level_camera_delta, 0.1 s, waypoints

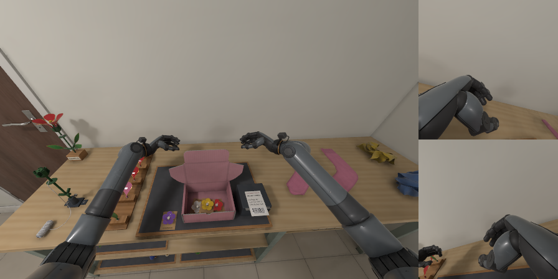R 166 423 516, -90 42 10, 11 -1 99, 28, tips 17 24 124, 26 69 125, 6 69 124, -15 69 121. L -171 469 557, 92 38 13, 14 0 -99, 38, tips 17 -20 124, 26 -74 124, 6 -74 125, -15 -74 121. Base. Camera 638, 0 61 79, 100 0 0

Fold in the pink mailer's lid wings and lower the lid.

R500500500500500500499t500500500i500501500m500500500r500500500 L500500500500501501499t500500500i500500501m500500500r500500500 B490500501
